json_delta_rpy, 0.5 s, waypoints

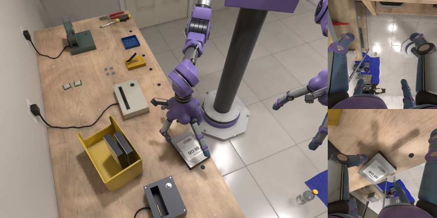R 791 -266 962, 15 8 -99, -70 72 -5, 116, tips 0 -68 179, 146 0 157, 0 68 178, -146 0 157. L 780 132 1177, 0 2 -100, -15 -99 -2, 195, tips 0 110 179, 110 0 179, 0 -110 179, -110 0 179. Camera 1273 -240 1787, -57 -12 -81, -20 98 -1

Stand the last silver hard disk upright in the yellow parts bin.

{"right": {"position": {"x": 1.0, "y": -1.0, "z": -40.4}, "rotation": {"roll": -0.9, "pitch": 4.9, "yaw": -0.5}, "grip": 0.50, "thumb": {"thumb_x": 0.0, "thumb_y": 12.0, "thumb_z": 0.0}, "index": {"index_x": 0.3, "index_y": 0.0, "index_z": 0.4}, "middle": {"middle_x": 0.0, "middle_y": -12.0, "middle_z": 0.0}, "ring": {"ring_x": -0.1, "ring_y": 0.0, "ring_z": 0.0}}, "left": {"position": {"x": 0.0, "y": 0.0, "z": -0.1}}}
